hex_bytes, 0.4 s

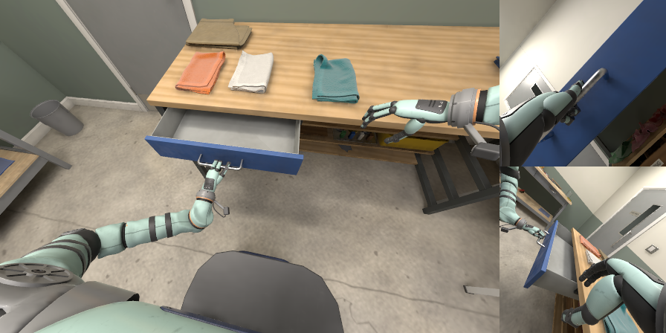R 290 325 268, -20 97 15, -76 -25 60, 52, tips 13 7 105, 18 71 105, 3 71 105. L -141 560 310, 17 56 81, -10 83 -55, 0, tips 54 -82 64, 19 -50 64, 4 -50 61. Base. Head 12 46. Camera 1232, -5 87 49, 100 5 0

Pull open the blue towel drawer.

8028048008008008005AD8008008008008008008008008007FC8D66CB800800800FFF8008008008008008008017FD7F0800800800800800
